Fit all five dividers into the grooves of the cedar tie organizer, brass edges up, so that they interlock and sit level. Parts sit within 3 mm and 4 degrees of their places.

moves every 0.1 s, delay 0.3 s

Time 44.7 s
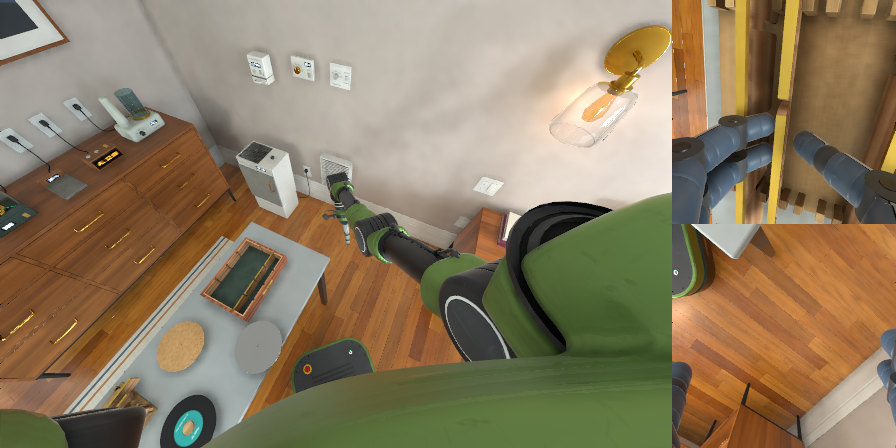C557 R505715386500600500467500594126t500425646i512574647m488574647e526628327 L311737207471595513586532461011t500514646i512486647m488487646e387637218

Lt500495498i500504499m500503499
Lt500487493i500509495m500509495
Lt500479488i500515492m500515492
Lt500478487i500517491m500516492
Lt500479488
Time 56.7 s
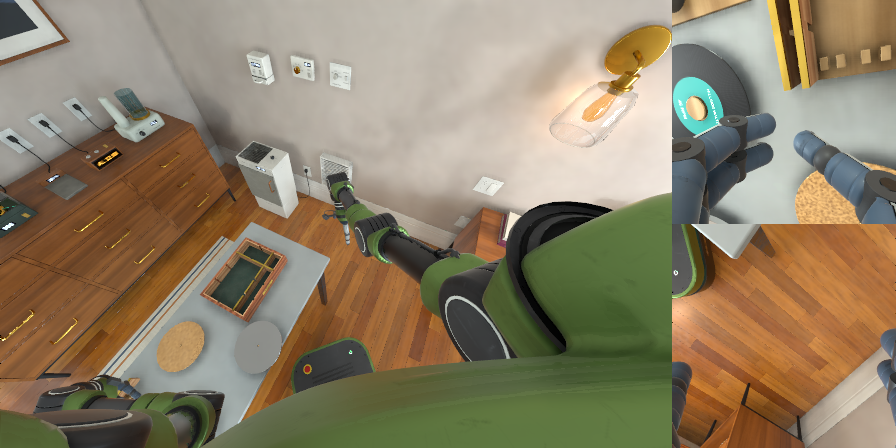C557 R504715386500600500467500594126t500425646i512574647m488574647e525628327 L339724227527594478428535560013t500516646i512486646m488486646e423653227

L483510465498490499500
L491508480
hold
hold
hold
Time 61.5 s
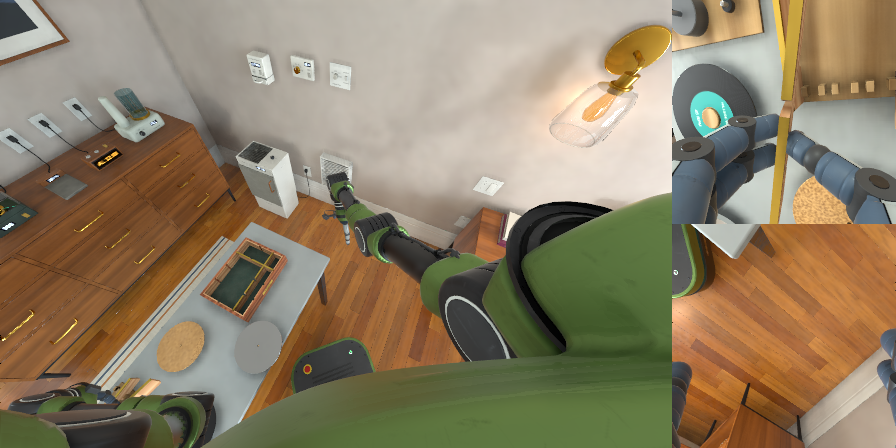C557 R504715386500600500467500594126t500425646i512574647m488574647e525628327 L337716228525594475429535562000t500508645i512491646m488491646e420653227

L541500567504523502500
L541500567504523502500
L541500566504522502500
L541500566504522502500
L541500566504522502500
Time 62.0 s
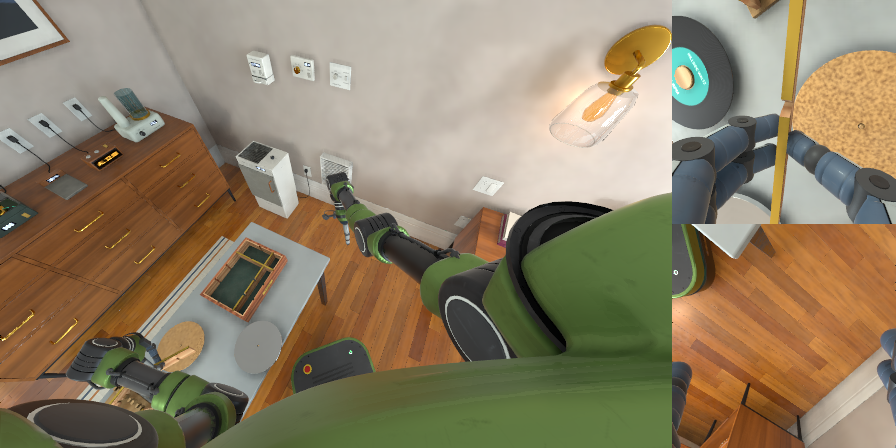C557 R504715386500600500467500594126t500425646i512574647m488574647e525628327 L355716260511595472456530585000t500508645i512491646m488491646e437655229

L541500566504523501500
L541499567504523501500
L540499567505523501500
L540500567505523501500
L540500566505522500500
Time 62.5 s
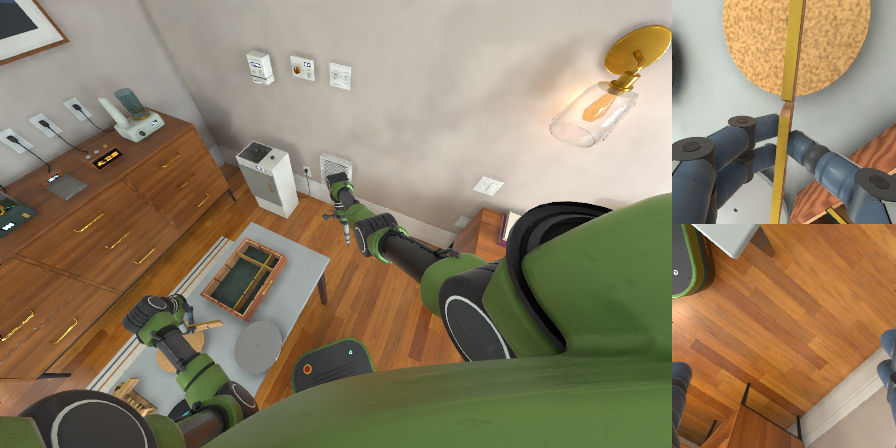C557 R504715386500600500467500594126t500425646i512574647m488574647e525628327 L372716289498597474487526596000t500508645i512491646m488491646e440655230

L540500567505523500500
L540500566505522499500
L538501563504521500500
L535503557504519499500
L528507546503516499500
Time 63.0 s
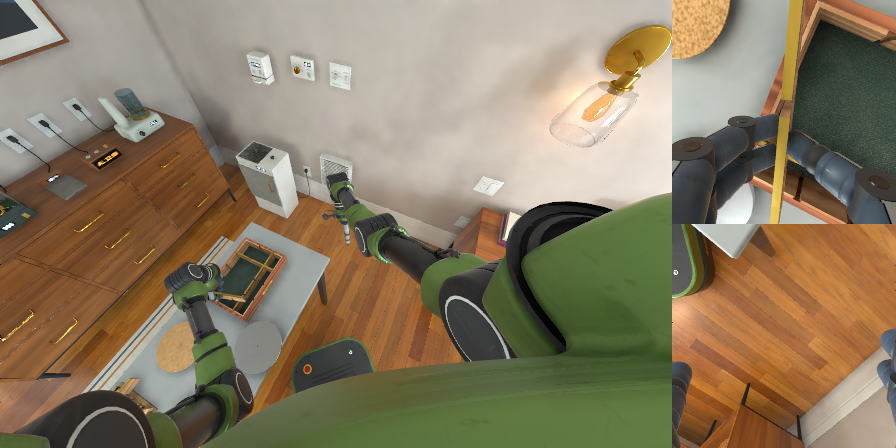C557 R504715386500600500467500594126t500425646i512574647m488574647e525628327 L388716318489598482519520596000t500508645i512491646m488491646e436655238

L521510534503512499500
L512508519
L506504508502503500500
hold
hold
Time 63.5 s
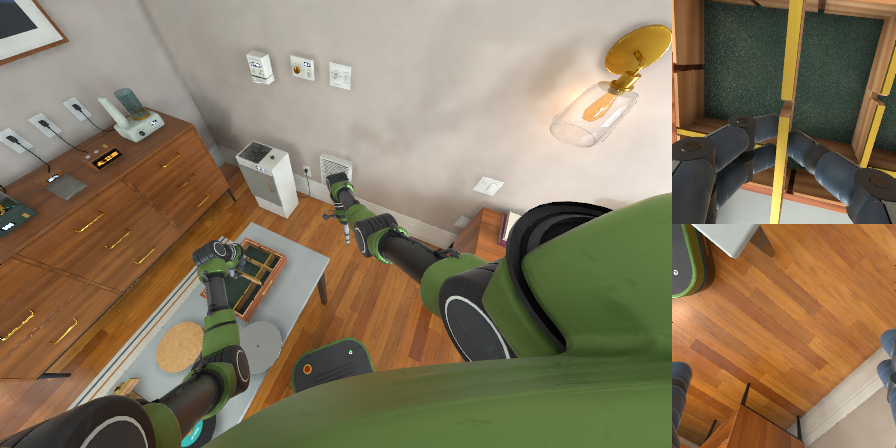C557 R504715386500600500467500594126t500425646i512574647m488574647e525628326 L399719336487598488539517590000t500508645i512491646m488491646e434653247

hold
L500499499
hold
L499499499
L499500499
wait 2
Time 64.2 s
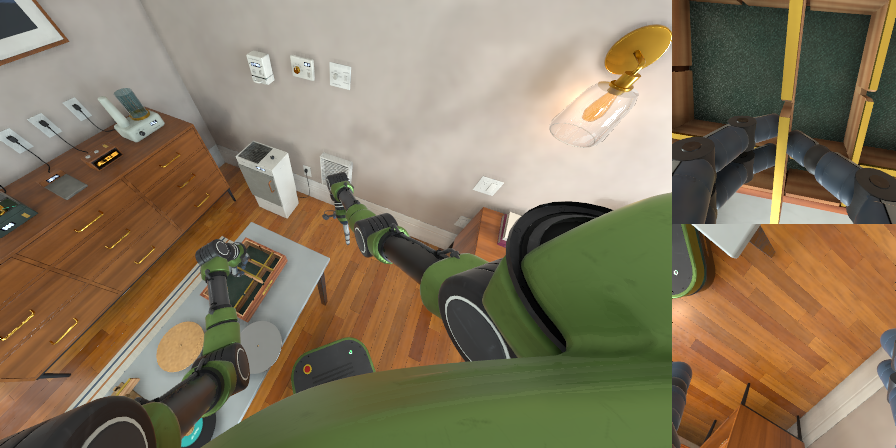C557 R504715386500600500467500594126t500425646i512574647m488574647e525628326 L400720338486598489541516590000t500508645i512491646m488491646e434653249

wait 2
L500500499502501500500
L500501498504501501500
L500503498t500481490
L500504498
L500506499
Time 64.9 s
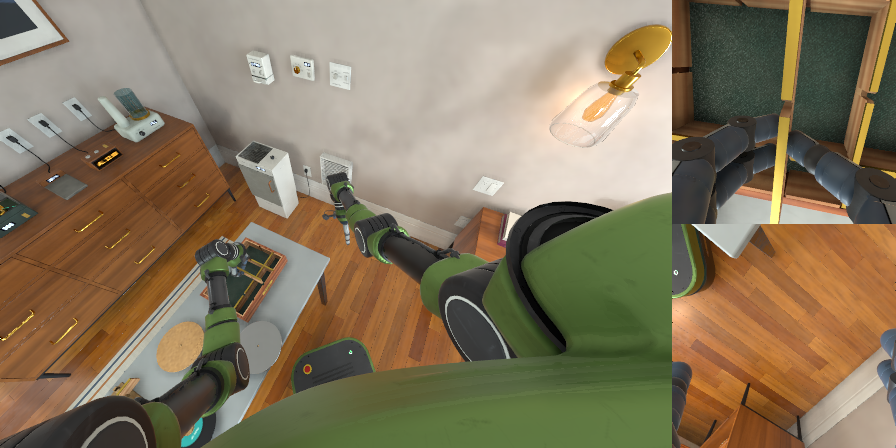C557 R504715386500600500467500594126t500425646i512574647m488574647e525628326 L399720338486599490541515590000t500508645i512491646m488491646e434653248

L500507499
L500507499
L500506499
L501506499
L501505499
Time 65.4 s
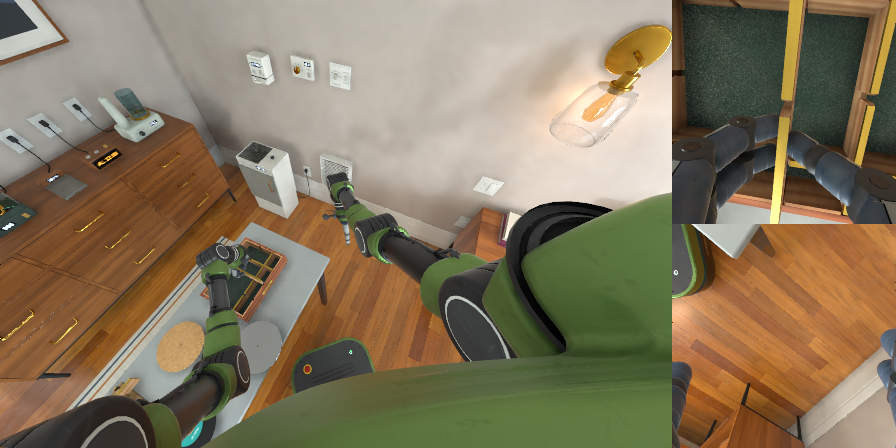C557 R504715386500600500467500594126t500425646i512574647m488574647e525628326 L399722338486599493541513590000t500508645i512491646m488491646e434653247

L501504499
L501504499500500499500
L501503499499500497500
L500503499498500496500
L499502500498500496500
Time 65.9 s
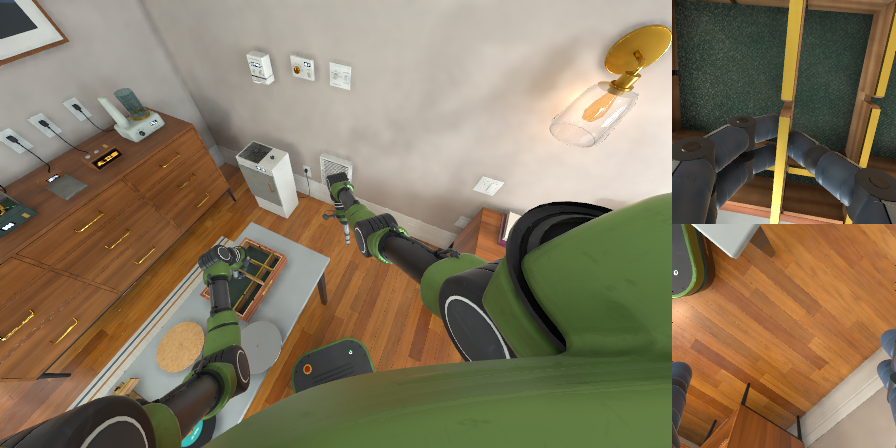C557 R504715386500600500467500594126t500425646i512574647m488574647e525628326 L399725338486599493541513590000t500508645i512491646m488491646e434653247

L498503500498500497500
L499504499499500498500
L499505499
L499506499
L499506500
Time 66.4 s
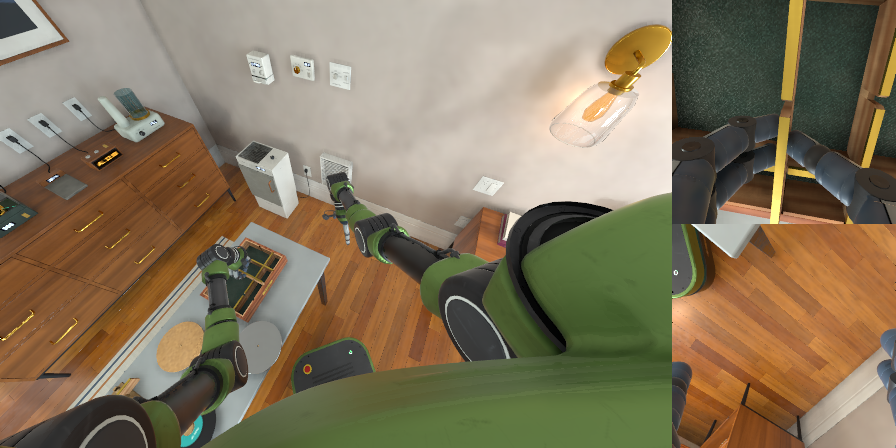C557 R504715386500600500467500594126t500425646i512574647m488574647e525628326 L399727338490599490542513590000t500508645i512491646m488491646e432652250

L500506500
L500506500
L499506500
L499506499
L500506499
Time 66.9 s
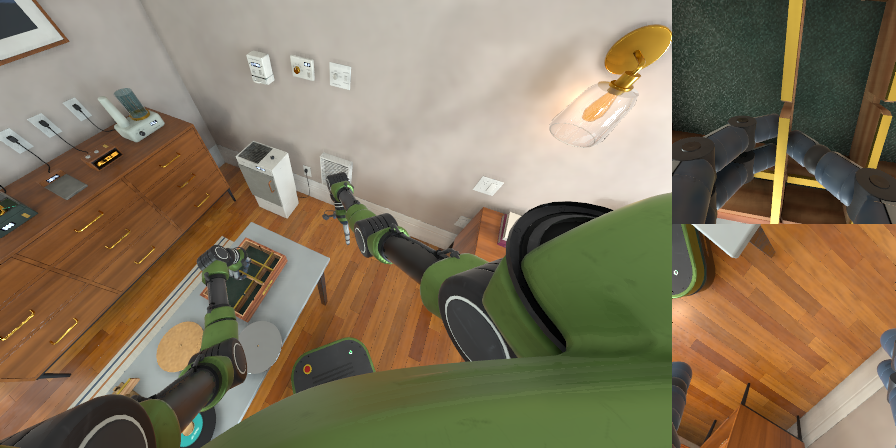C557 R504715386500600500467500594126t500425646i512574647m488574647e525628326 L399730338491599490542513590000t500508645i512491646m488491646e431652251

L500506499
L500506499
L500507499
L500507499
L500506500
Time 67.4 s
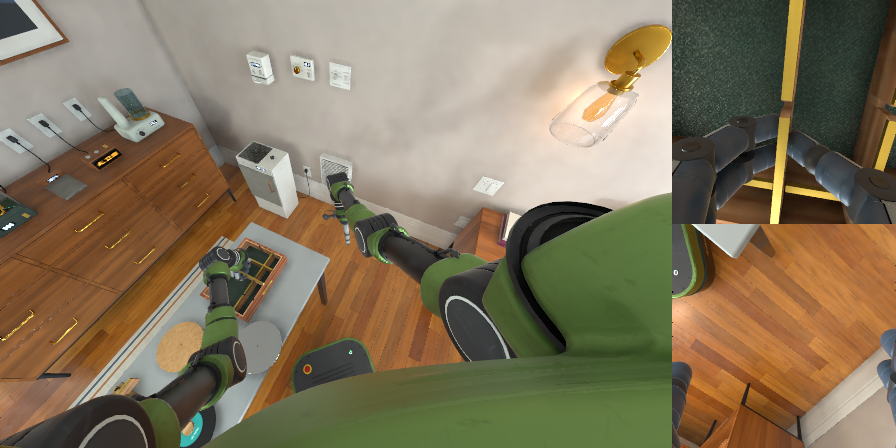C557 R504715386500600500467500594126t500425646i512574647m488574647e525628326 L399733338491599490542513590000t500508645i512491646m488491646e431651252

L500506500
L500505500
L500504499
hold
hold
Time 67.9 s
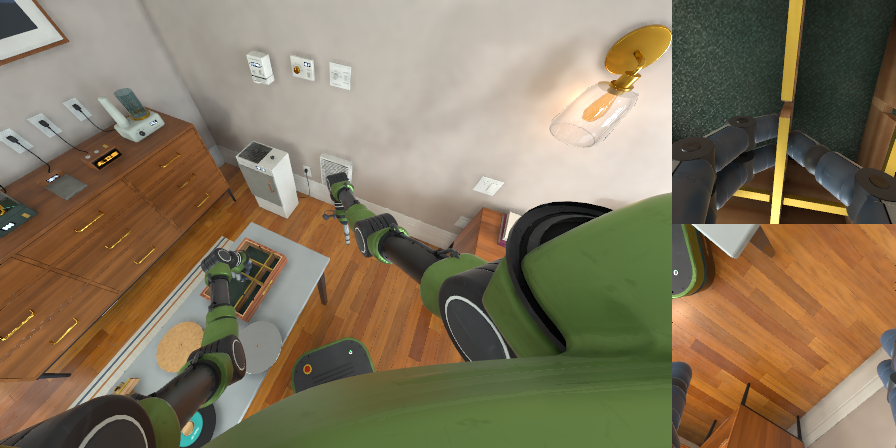C557 R504715386500600500467500594126t500425646i512574647m488574647e525628326 L399736338491599490542513590000t500508645i512491646m488491646e431651253

L500500499t500486493i500514493m500513494
Lt500495498i500505498m500505498
L500499499t500501500i500499500m500499500
L500496498t500502500i500498500m500498500
L499485496t500503500i500497500m500497500
L497473492500498500500
L489467478500493500500
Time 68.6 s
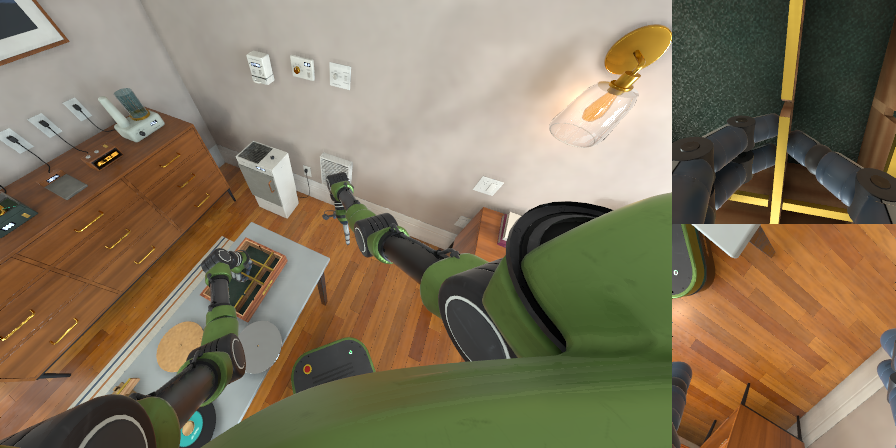C557 R504715386500600500467500594126t500425646i512574647m488574647e525628326 L398736338491599490542513590002t500509645i512490646m488490646e431651253

L481470461499487499500t500502500i500499500m500500499
L473479446499483499500i500499500m500499500
L469487438499480499500t500502500i500499500m500499501
L467495435499479500500i500499500
L466498434499478500500m500499501
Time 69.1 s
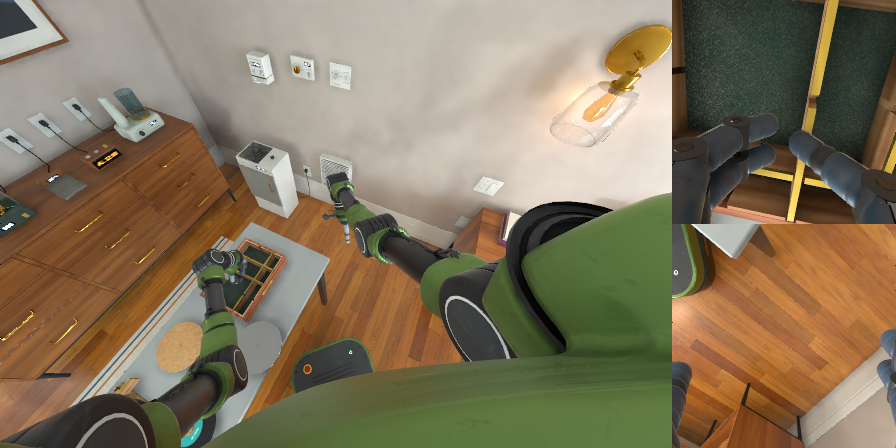C557 R504715386500600500467500594126t500425646i512574647m488574647e525628326 L394725330493599489534513593009t500513645i512487646m488488645e434654242

L466500434498478500500
L466500434498478500500t500501500
L466500434498478500500
L467500433499478500500
L467500433499478500500
